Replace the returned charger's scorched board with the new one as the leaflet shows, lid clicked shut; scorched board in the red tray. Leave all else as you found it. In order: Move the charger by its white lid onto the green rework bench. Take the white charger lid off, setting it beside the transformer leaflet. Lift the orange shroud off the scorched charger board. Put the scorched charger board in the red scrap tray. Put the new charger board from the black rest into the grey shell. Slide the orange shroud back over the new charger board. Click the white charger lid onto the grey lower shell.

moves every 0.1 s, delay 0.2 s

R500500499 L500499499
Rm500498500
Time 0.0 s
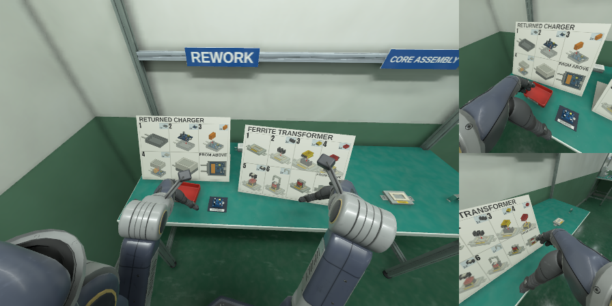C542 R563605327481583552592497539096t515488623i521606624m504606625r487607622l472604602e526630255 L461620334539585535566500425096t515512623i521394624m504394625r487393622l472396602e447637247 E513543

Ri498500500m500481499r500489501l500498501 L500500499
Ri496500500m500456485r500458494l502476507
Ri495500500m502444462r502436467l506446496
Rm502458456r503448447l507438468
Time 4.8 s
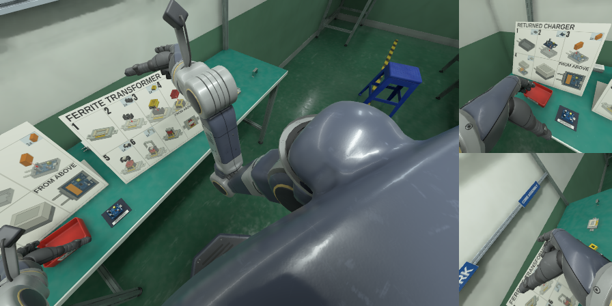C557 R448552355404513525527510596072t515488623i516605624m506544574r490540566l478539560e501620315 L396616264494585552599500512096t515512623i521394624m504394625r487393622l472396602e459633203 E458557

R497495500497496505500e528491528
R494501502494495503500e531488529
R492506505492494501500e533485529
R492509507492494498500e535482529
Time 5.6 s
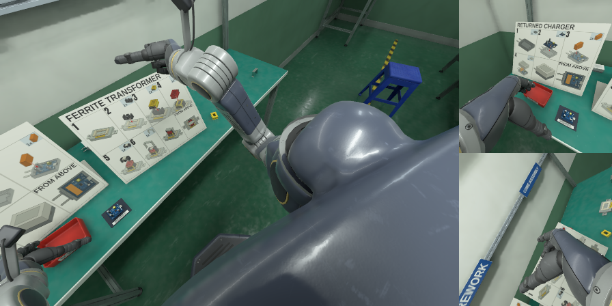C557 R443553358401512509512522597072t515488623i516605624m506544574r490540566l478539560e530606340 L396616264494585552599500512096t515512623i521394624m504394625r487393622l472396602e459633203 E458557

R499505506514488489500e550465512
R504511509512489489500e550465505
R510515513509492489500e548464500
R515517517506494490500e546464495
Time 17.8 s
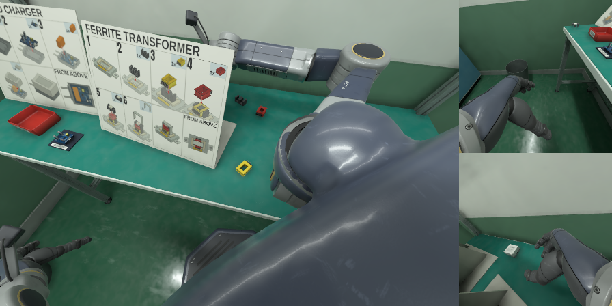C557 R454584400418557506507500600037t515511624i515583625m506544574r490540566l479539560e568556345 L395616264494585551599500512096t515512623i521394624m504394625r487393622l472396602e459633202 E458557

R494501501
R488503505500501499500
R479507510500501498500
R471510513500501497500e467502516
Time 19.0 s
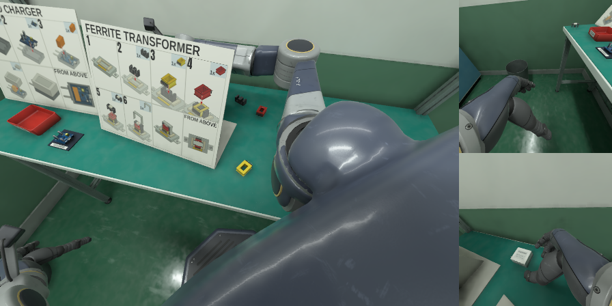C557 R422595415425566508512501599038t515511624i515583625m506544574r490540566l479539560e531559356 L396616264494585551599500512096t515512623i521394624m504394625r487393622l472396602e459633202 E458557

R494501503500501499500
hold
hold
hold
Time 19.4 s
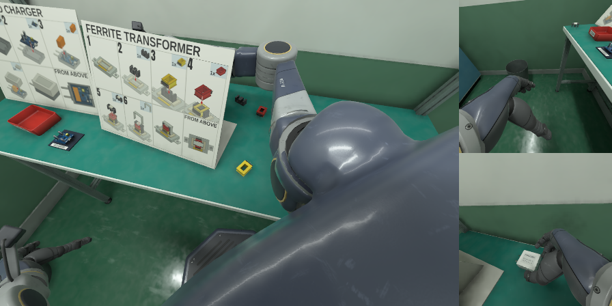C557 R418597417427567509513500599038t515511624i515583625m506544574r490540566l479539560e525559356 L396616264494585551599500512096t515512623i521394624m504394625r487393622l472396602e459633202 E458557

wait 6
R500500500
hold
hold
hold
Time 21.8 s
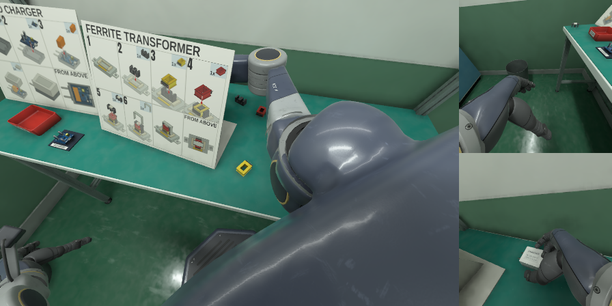C557 R414603417426567510513500599031t515516624i515579625m506544574r490540566l479539560e521563356 L396616264494585552599500512096t515512623i521394624m504394625r487393622l472396602e459633202 E458557

Ri501499499m500500498r500500498l500500498
Rt500506499i501492499m500500497
Rr500500497
Rt500507499r500501498l501501499
Rt500506499i500494500m500500499
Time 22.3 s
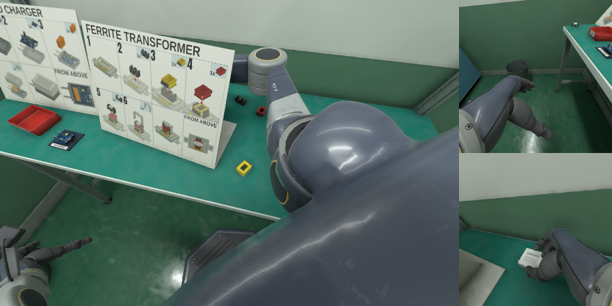C557 R414603417426567510513500599022t516522624i516573625m506544572r490540564l478539558e521563356 L396616264494585552599500512096t515512623i521394624m504394625r487393622l472396602e459633202 E458557

Rt500506499i500493499m500500499l501501499
Rt499506499i500493499m500500498r500500499l500500499
Ri500493498l500500499
Rt499501499i500497499m500500501
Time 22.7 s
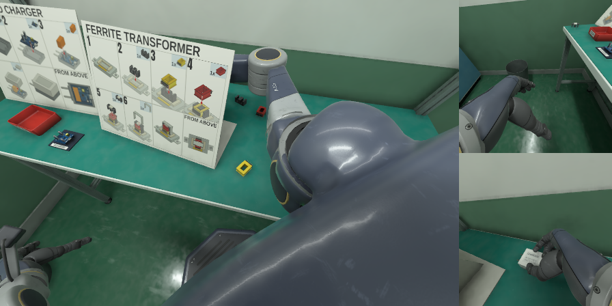C557 R414602418426567510513499599016t516526624i516571625m506544569r490541562l479540556e521563356 L396616264494585552599500512096t515512623i521394624m504394625r487393622l472396602e459633202 E458557

Rt499491500i500506500m500500502r500500502l500500502
Rt499485500i500512500m500500505r500499503l500500502
Rt499483501i499513501r500499503
Ri499511500r500500502l500500501
Rt500496500i500503500
hold
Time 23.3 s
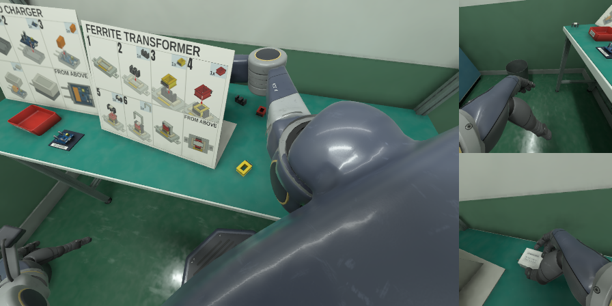C557 R414603417426567510513500599036t515512624i515582626m506544574r490540565l478540558e521563356 L396616264494585552599500512096t515512623i521394624m504394625r487393622l472396602e459633202 E458557

Rl500499501
Ri500499500
R500498499
Rl501500500
R500498500
R500499500500501500500
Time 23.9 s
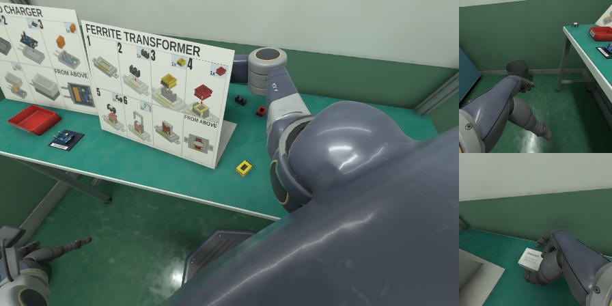C557 R414602417426567510513500599039t515510624i515584625m506544574r490540566l478539559e521563356 L396616264494585552599500512096t515512623i521394624m504394625r487393622l472396602e459633202 E458557

R499499500499502500500
R498501500
R499502500500501500500
R500505500
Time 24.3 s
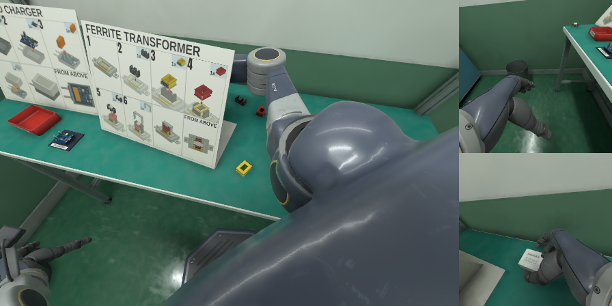C557 R414602418426567511515501599039t515510624i515584625m506544574r490540566l479539559e520563356 L396616264494585552599500512096t515512623i521394624m504394625r487393622l472396602e459633202 E458557

R500507500500501500500
R500506499e496500500
R500504499
hold
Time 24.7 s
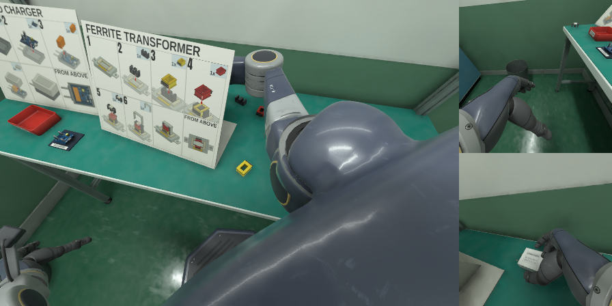C557 R414605418427567512516501599039t515510624i515584625m506544574r490540566l479539559e519564356 L396616264494585552599500512096t515512623i521394624m504394625r487393622l472396602e459633203 E458557

hold
Rt500504500i500496500
Rt500512500i500488500
Rt500512500i500488500
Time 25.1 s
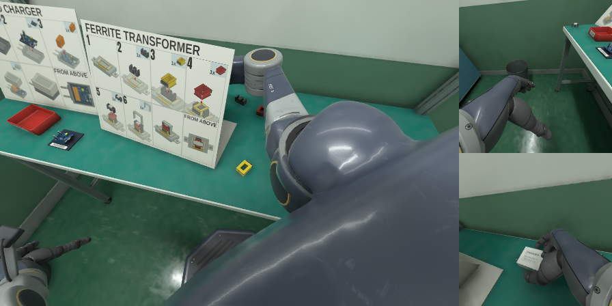C557 R414605418427567512516501599038t515510624i515583625m506544574r490540566l479539559e519564356 L396616264494585552599500512096t515512623i521394624m504394625r487393622l472396602e458633203 E458557

Rt500511500i500490500
Rt500499500i500499500
Rt500509499i501489498m500500498r500500499l500500499
Rt501520495i502478494m500500497r500500497l500500497
Rt502529492i504472491m500500497
Rt502528493m500500497r500500497
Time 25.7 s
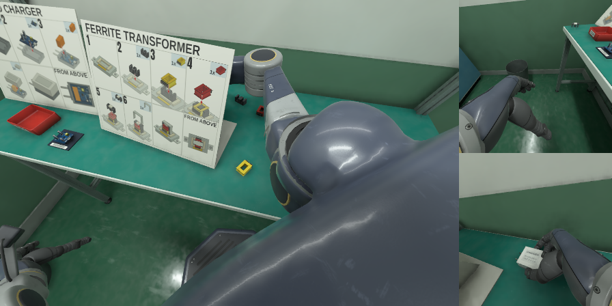C557 R414606418427567512516501599027t515517624i515573625m506544573r490540565l479539558e519564356 L396616264494585552599500512096t515512623i521394624m504394625r487393622l472396602e458633203 E458557

Rt502530492i504472491m500500497r500500497l501501498
Ri503471491m500500497l501501498
Rm500500497r500500497l501501498
Rm500500497r500500497l500500498
hold
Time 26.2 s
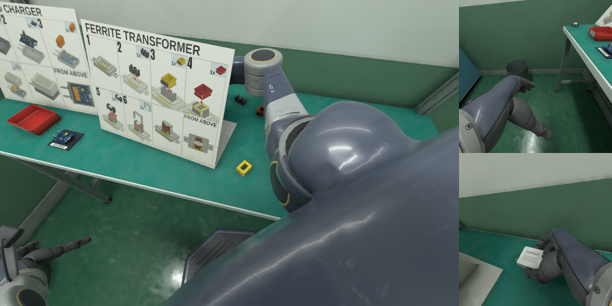C557 R414606418427567512516501599025t516518624i516573625m506544567r490540560l479540554e519564356 L396616264494585552599500512096t515512623i521394624m504394625r487393622l472396602e458633203 E458557

R500496499m500500497r500501497l500500498
R501492499
R505488497
R510485495500499500500m500501498r499501499l500501499
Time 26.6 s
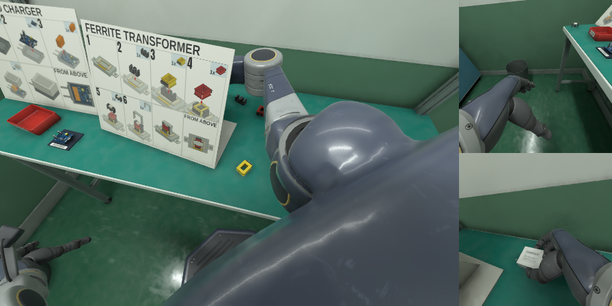C557 R414604418427567512516501599025t515518624i516573625m506544565r490541557l479540552e519563356 L396616264494585552599500512096t515512623i521394624m504394625r487393622l472396602e459633203 E458557

R519486490500498501500
R529489486501497502500e537495501
R535491484501497503500t504529492r500502499e543496499
R537492483500497503500e544498496
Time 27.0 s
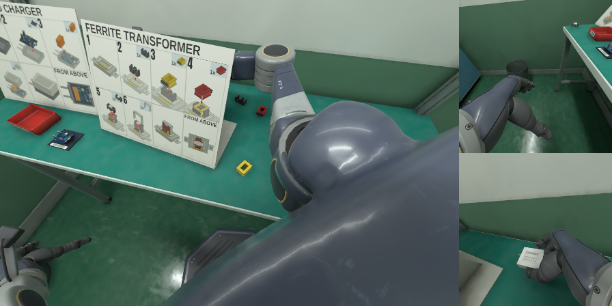C557 R422599414426566510514500599026t515518624i516573625m506545563r490542556l478541551e530561356 L396616264494585552599500512096t515512623i521394624m504394625r487393622l472396602e459633202 E458557

R537494482500496502500e544499493
R536493482500496502500e544497490
R536491482500496502500e541496488
R536489482500496502500e540494485
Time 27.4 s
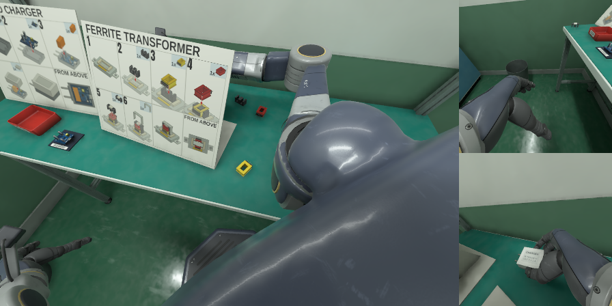C557 R438596407423563507509500600026t516518624i516573625m506545563r490543556l478541551e550560353 L396616264494585552599500512096t515512623i521394624m504394625r487393622l472396602e459633202 E458557

R535485483500496502500e537490483
R534481484500496502500e535485481
R533480484500497502500e533482479
R532479484500497502500e533480476
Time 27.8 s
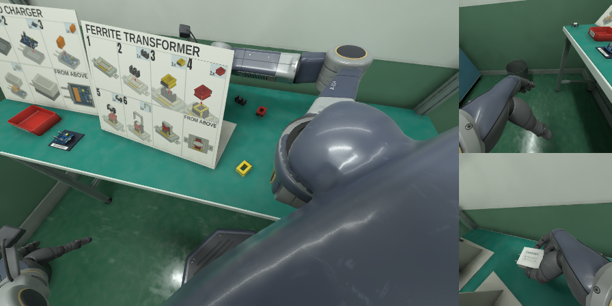C557 R453590400420561503504500600026t516518624i516573625m506545563r490543556l478541551e567556346 L395616264494585552599500512096t515512623i521394624m504394625r487393622l472396602e458633203 E458557

R532478484500496502500e529477474
R533478484500496502500e527476471
R531479485500497502500e526477469
R528481486500497502500e523483470
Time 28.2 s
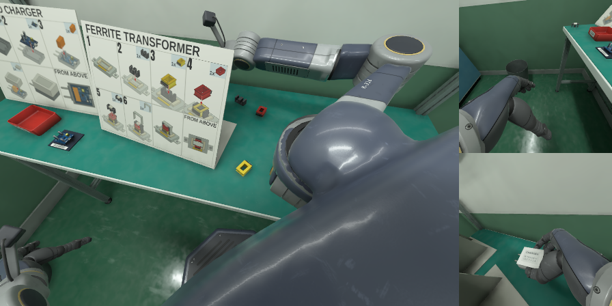C557 R468581393419558499499500600026t516518624i516573625m506545563r490543556l478541551e581547334 L395616264494585551599500512096t515512623i521394624m504394625r487393622l472396602e459633203 E458557

R521485489500497502500e515492478
R514490492
R506495495
hold
